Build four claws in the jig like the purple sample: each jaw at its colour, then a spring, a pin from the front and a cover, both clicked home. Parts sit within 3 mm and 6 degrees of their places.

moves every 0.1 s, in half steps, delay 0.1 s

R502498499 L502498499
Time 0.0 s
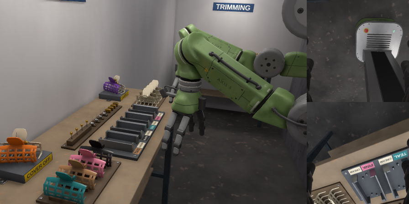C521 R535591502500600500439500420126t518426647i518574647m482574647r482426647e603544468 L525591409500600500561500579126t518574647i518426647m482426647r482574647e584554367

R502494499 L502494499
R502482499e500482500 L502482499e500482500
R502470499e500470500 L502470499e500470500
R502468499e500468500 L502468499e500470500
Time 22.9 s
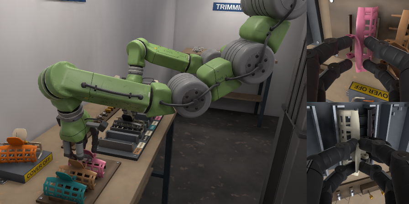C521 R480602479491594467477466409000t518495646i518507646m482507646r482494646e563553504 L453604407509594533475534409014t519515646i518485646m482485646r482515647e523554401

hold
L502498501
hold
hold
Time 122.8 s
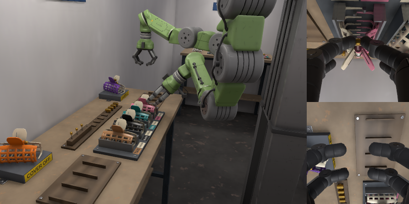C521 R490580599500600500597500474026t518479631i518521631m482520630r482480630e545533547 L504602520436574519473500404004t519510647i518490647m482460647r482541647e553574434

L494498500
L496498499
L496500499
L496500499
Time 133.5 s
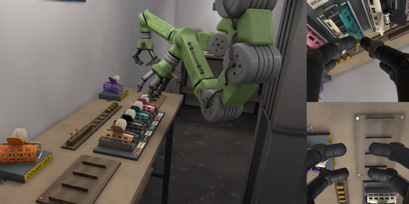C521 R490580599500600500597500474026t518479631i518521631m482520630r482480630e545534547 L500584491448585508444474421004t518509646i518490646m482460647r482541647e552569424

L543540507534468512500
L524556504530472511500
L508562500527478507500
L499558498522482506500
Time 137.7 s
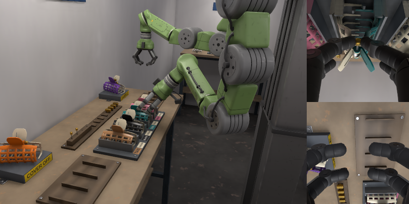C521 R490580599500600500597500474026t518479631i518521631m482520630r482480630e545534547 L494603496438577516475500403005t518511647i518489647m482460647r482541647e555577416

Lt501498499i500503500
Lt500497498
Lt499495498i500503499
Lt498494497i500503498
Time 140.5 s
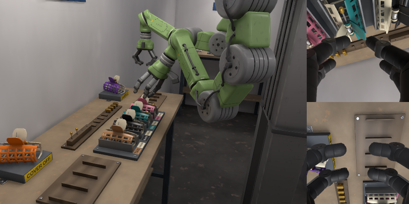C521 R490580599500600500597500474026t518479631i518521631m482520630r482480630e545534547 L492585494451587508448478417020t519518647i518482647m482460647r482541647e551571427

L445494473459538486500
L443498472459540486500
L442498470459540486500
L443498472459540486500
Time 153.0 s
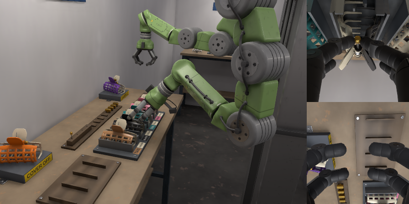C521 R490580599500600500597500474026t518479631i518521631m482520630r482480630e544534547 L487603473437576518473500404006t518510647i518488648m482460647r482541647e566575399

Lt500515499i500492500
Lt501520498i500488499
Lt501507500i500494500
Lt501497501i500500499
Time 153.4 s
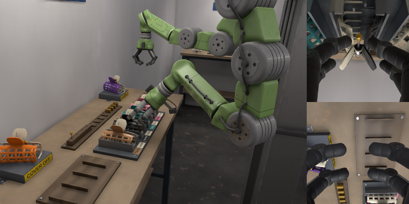C521 R490580599500600500597500474026t518479631i518521631m482520630r482480630e545534547 L487603473437576518473500404025t518523646i518482648m482460647r482541647e566575399

Lt500492501
Lt500494500
hold
hold
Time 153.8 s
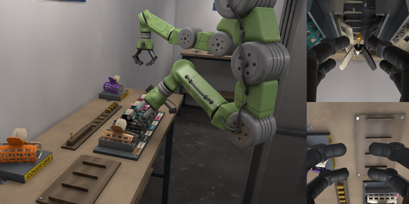C521 R490580599500600500597500474026t518479631i518521631m482520630r482480630e545534547 L487603473437576518473500404022t519519647i518481647m482460647r482541647e566575399

hold
L515482494
L527464491498502499500
L525452491491508498500
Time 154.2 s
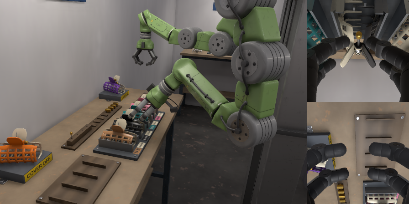C521 R490580599500600500597500474026t518479631i518521631m482520630r482480630e545534547 L489600472437576518473500404021t519518647i518482647m482460647r482541647e566575398

L511446495484514494500
L489438499472526489500
L467438499463534485500
L455456495457540485500
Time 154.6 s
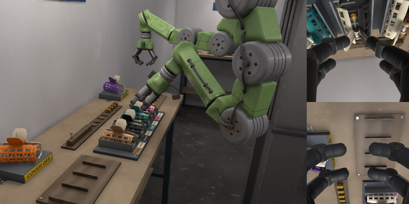C521 R490580599500600500597500474026t518479631i518521631m482520630r482480630e545534547 L489588471444582514459487410021t519518647i518482647m482460647r482541647e563574404

L455476493457540485500
L452488490457540485500
L448494485457542485500
L444496484457542485500
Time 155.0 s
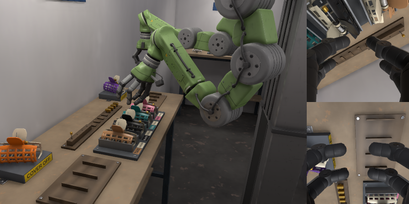C521 R490580599500600500597500474026t518479631i518521631m482520630r482480630e545534547 L479584470457590501432468433021t519518647i518482647m482460647r482541647e552571420

L444498486457540485500
L443498486457542487500
L443498486457542487500
L444500486457542487500
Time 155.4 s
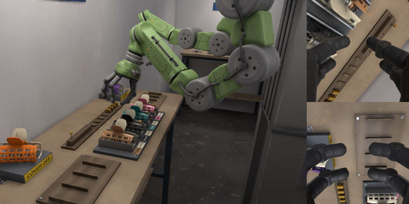C521 R490580599500600500597500474026t518479631i518521631m482520630r482480630e545534547 L467584467465592484413461469021t519518647i518482647m482460647r482541647e541562430

L446500485455542485500
L449504487455542485500
L449506487457542487500
L453512488459542486500
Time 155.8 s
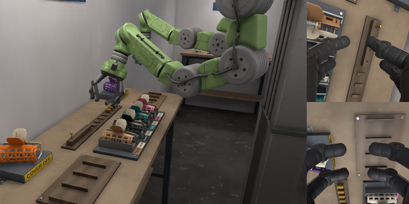C521 R490580599500600500597500474026t518479631i518521631m482520630r482480630e545534547 L455584464468587464405469509021t519518647i518482647m482460647r482541647e531555437

L458518489459540486500
L460528490464534489500
L460536490473528493500
L462548489480522495500
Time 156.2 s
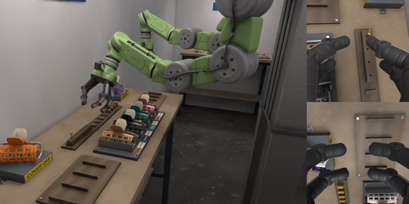C521 R490580599500600500597500474026t518479631i518521631m482520630r482480630e545534547 L445589461465579449410485540021t519518647i518482647m482460647r482541647e525552442

L466558490482518494500
L473564493484516496500
L480566493487516497500
L484560494489514497500
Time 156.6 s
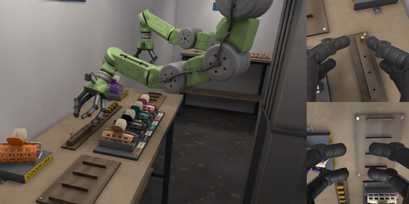C521 R490580599500600500597500474026t518479631i518521631m482520630r482480630e545534547 L438600460461573444415496553021t519518647i518482647m482460647r482541647e521555445

L489546497493510498500
L493526498496506499500
L499510498
hold
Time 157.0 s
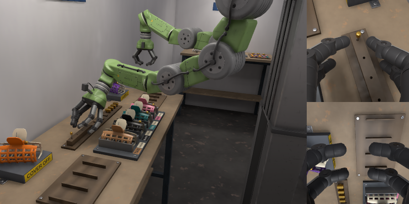C521 R490580599500600500597500474026t518479631i518521631m482520630r482480630e545534547 L435608459459570442418501558021t519518647i518482647m482460647r482541647e520556446

hold
L497510488
L491520482502500501500
L490522480
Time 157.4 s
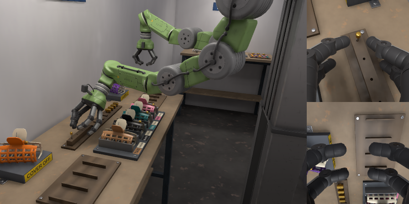C521 R490580599500600500597500474026t518479631i518521631m482520630r482480630e545534547 L434610458459570442418500558021t519518647i518482647m482460647r482541647e520557446

L491516482
L494514485
L495512489
L498506492
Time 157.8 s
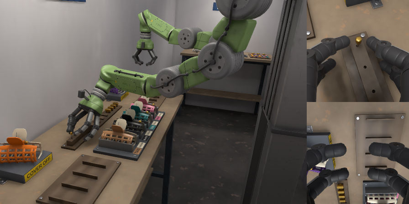C521 R490580599500600500597500474026t518479631i518521631m482520630r482480630e545534547 L432614455459571442418500558021t519518647i518482647m482460647r482541647e519558444

hold
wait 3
L501498496
hold
hold
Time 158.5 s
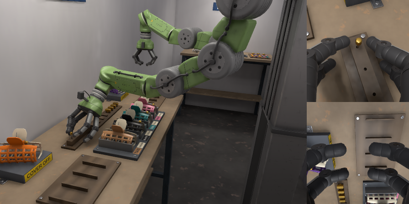C521 R490580599500600500597500474026t518479631i518521631m482520630r482480630e545534547 L432615454459571443418499558021t519518647i518482647m482460647r482541647e519558444

hold
Lt500491500i500509500
hold
hold
Lt500498500
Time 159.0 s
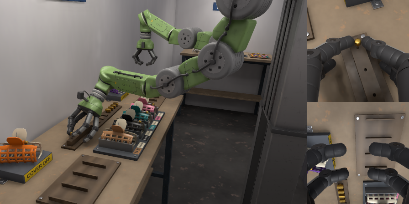C521 R490580599500600500597500474026t518479631i518521631m482520630r482480630e545534547 L432615454459571443418499558007t519511647i518488647m482460647r482541647e519558444

Lt500498499i500504499
Lt500497499i500505499
Lt500496499i500507498
Lt500496498i500507497
Lt499495498i500508496
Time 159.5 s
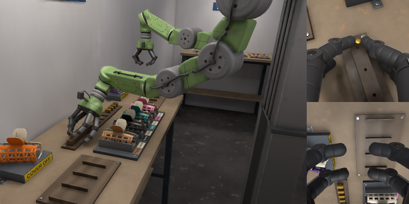C521 R490580599500600500597500474026t518479631i518521631m482520630r482480630e545534547 L432614454459571442418499558005t519510647i518490647m482460647r482541647e519558444

Li500508496
hold
hold
L501480498
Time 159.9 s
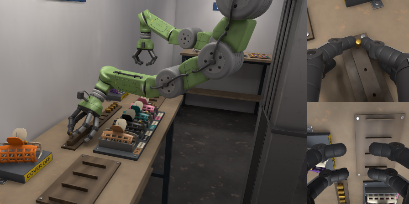C521 R490580599500600500597500474026t518479631i518521631m482520630r482480630e545534547 L432615454459571443418499558004t518510647i518490647m482460647r482541647e519558444

L501462498
L503454497502500499500
L505450497504496501500
L510436497514488505500
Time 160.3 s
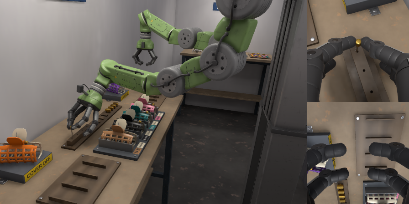C521 R490580599500600500597500474026t518479631i518521631m482520630r482480630e545534547 L432607454459571443418499558004t518510647i518490646m482460647r482541647e519557443

L518422497523480508500
L532414496530472511500
L544416493535466514500
L551438490539462514500
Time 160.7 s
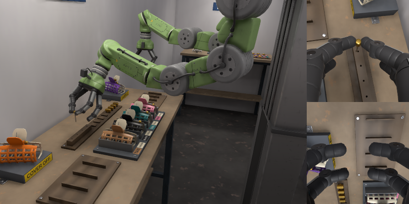C521 R490580599500600500597500474026t518479631i518521631m482520630r482480630e545534547 L437591454462578451411484542004t518510647i518490646m482460647r482541647e522555441

Re498502501 L557464487543460513500e531496469
L562484485543460513500
L566494484541460514500
L572500483543460513500
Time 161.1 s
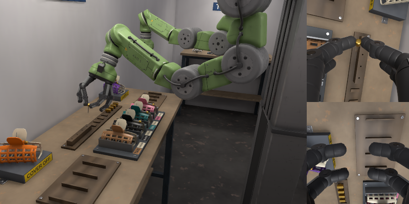C521 R490580599500600500597500474026t518479631i518521631m482520630r482480630e545534547 L449584452465587467407465508004t518510647i518490646m482460647r482541647e530555434

L574500482543460513500
L574500482543458513500
L574502484543460513500
L574502484543460513500
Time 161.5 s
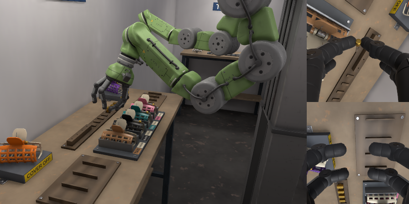C521 R490580599500600500597500474026t518479631i518521631m482520630r482480630e545534547 L464583450462591485414459469004t518510647i518490646m482460647r482541647e544562424

L576502484543460513500
L576502482543460513500
L574504484543460515500
L569508486541460516500
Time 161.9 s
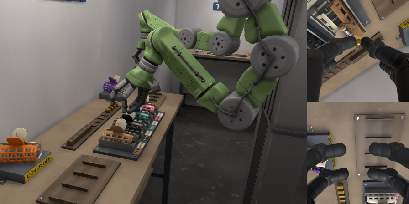C521 R490580599500600500597500474026t518479631i518521631m482520630r482480630e545534547 L480584447454589502433466434004t518510647i518490646m482460647r482541647e562568412

L562514485541462514500
L551526489539466512500
L537540492534470512500
L521554494530474511500
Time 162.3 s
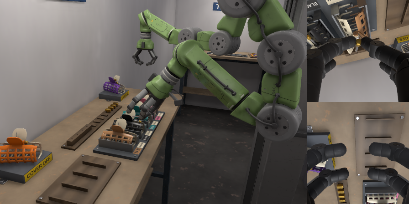C521 R490580599500600500597500474026t518479631i518521631m482520630r482480630e544534547 L492588445443581513456483412004t518510647i518490646m482460647r482541647e582568396

L510562497527476509500
L500558500523480508500
L494548502519486507500
L488528501509492504500
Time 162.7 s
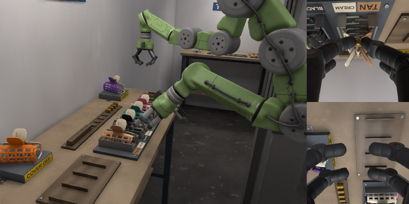C521 R490580599500600500597500474026t518479631i518521631m482520630r482480630e544534547 L493600445436575517472497404004t518510647i518490646m482460647r482541647e592562386

L484512502
hold
hold
hold
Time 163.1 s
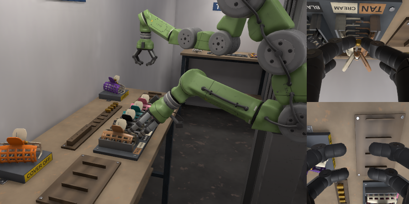C521 R490580599500600500597500474026t518479631i518521631m482520630r482480630e544534547 L490603446435574517474500404004t518510647i518490646m482460647r482541647e592563388

L501498498
hold
L496500501500498500500
L488500503499494498500
L485500504498490494500
L483500505498490494500
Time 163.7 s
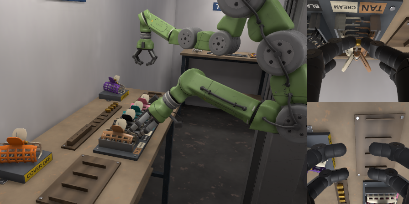C521 R490580599500600500597500474026t518479631i518521631m482520630r482480630e544534547 L489603446435574516476499403004t518510647i518490646m482460647r482541647e590565389

L486500504498492494500
L494498502
hold
hold
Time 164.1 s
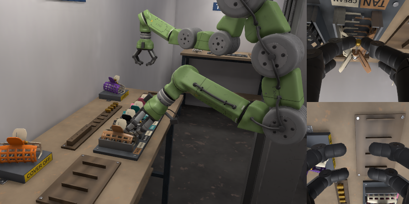C521 R490580599500600500597500474026t518479631i518521631m482520630r482480630e544534547 L486603447437577512481499402004t518510647i518490646m482460647r482541647e585568392

L499498498
L496500499500502500500
L496500501
L496500501
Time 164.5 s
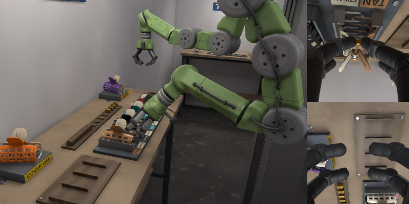C521 R490580599500600500597500474026t518479631i518521631m482520630r482480630e544534547 L486603447437577512480499402004t518510647i518490646m482460647r482541647e585568393

L496498499
L496498499
hold
hold
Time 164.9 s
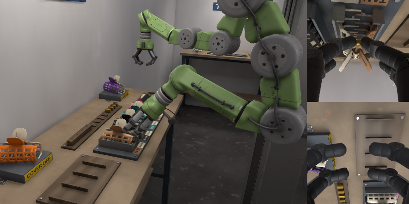C521 R490580599500600500597500474026t518479631i518521631m482520630r482480630e544534547 L484603447437577512480499402004t518510647i518490646m482460647r482541647e585569394

L501500498
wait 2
L498500501
L494500502
L492498500
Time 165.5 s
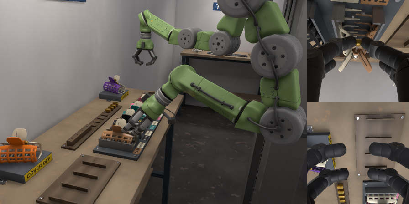C521 R490580599500600500597500474026t518479631i518521631m482520630r482480630e544534547 L484603448437577512480499402004t518510647i518490646m482460647r482541647e584569395

L492498500
L494500502
L496500501
L498500499
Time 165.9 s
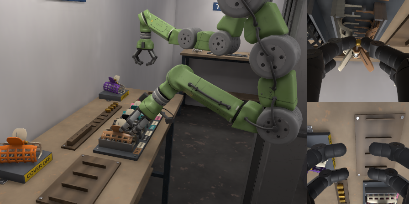C521 R490580599500600500597500474026t518479631i518521631m482520630r482480630e544534547 L482603448437577512480499402004t518510647i518490646m482460647r482541647e583570396

L498500499t501499500i500500501
L496500499t502498500
Lt503497499
L496502499t502495498
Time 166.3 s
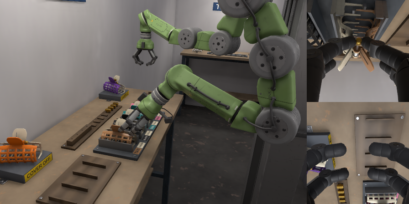C521 R490580599500600500597500474026t518479631i518521631m482520630r482480630e544534547 L481603448437577512480499402005t519511647i518490647m482460647r482541647e582570397

L496502499t500495497i500501500
Lt498494497i500502500
Lt497494497i500503500
L499500498500500500500t496494497
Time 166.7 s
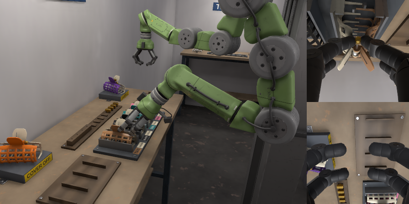C521 R490580599500600500597500474026t518479631i518521631m482520630r482480630e544534547 L481603448437577512480499402004t520510646i518489647m482460647r482541647e582570398

Lt496494497i500504499
Lt498495498i500505498
Lt501496500i500506498
Lt504498501i500507497
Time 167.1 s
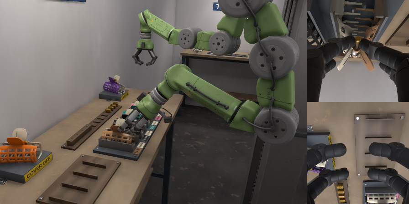C521 R490580599500600500597500474026t518479631i518521631m482520630r482480630e544534547 L481603448438577512480500402003t515508645i518489647m482460647r482541647e582570398

Lt507499501i500508496
Lt507500500
hold
Lt501500499i500503499
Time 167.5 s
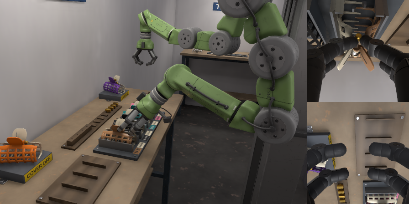C521 R490580599500600500597500474026t518479631i518521631m482520630r482480630e544534547 L480603448437577512480499402001t521510648i518493645m482460647r482541647e582570398

L500504500501500502500t497498498i500500501
Lt493497497i500497503
Lt491496496i500495504
Lt491496496i500493504
